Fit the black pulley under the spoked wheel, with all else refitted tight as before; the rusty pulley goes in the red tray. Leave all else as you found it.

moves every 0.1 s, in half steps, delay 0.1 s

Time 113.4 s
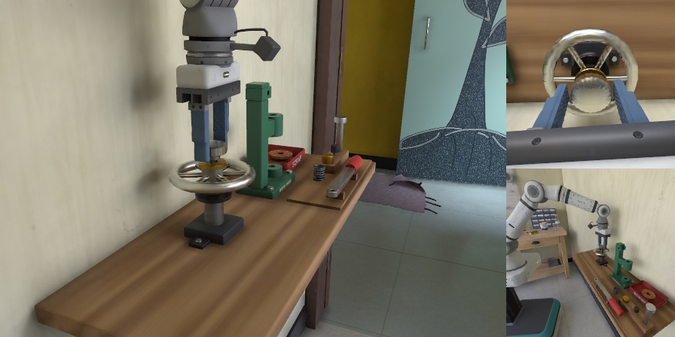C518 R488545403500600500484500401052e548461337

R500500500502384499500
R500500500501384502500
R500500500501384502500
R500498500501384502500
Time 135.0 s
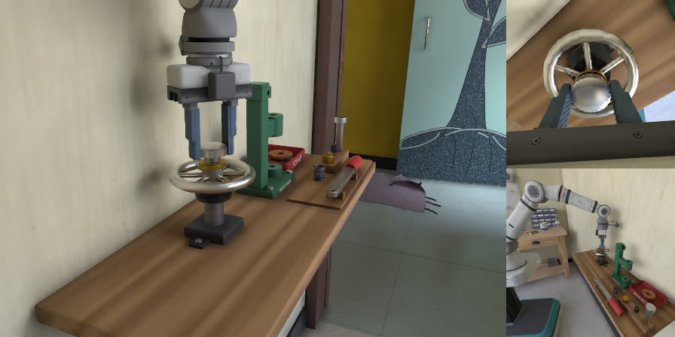C518 R488546403500600500584500553043e548462338

R502500499500500500490
R502500499500524500490
R502500499500570500500
R502500499499604498500
R500500500499614498500
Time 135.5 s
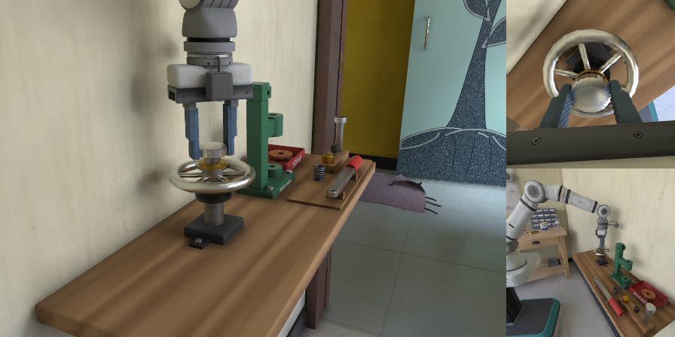C518 R488546403500600500597500524043e548462337

R500500500499616498500
R500500500497616499500
R500500500497616499500
R500500500497616499500
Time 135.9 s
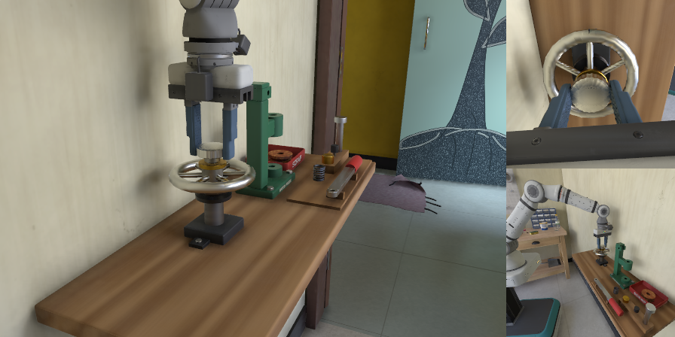C518 R488546403499600500583501444043e548461337

R500500500497616499500
R500500500496616498500
R500500500496616498500
R500500500497616499500
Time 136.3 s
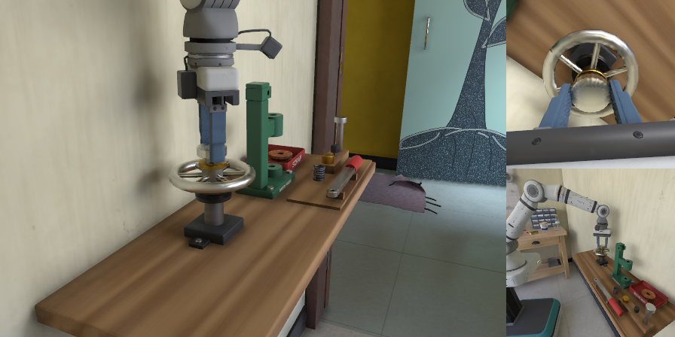C518 R488546403500600501514501401043e548461337

R500500500496616501500
R500500500496616501500
R498500501496616501500
R498500501496614501500
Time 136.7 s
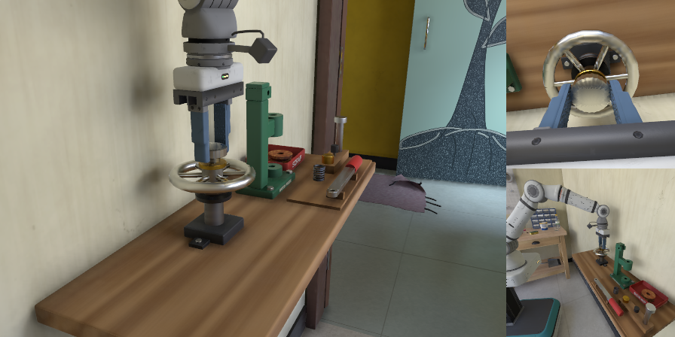C518 R488546403501600501436501423043e548462337

R498500501497614502500
R498500501498616501500
R498500501498616501500
R501500502498616501500
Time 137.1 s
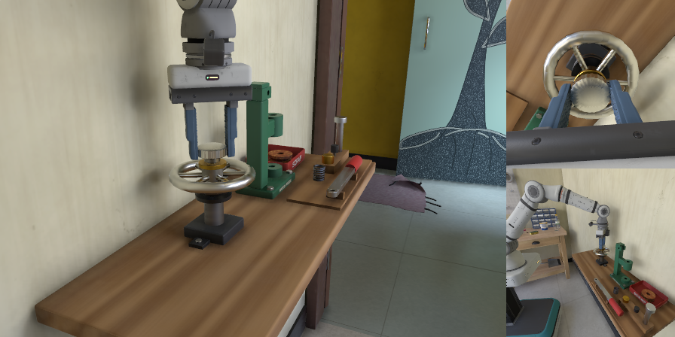C518 R488546403501600500400501495043e548462337

R501500502498616501500
R501500502498616501500
R501500502498616501500
R501502502500616500500
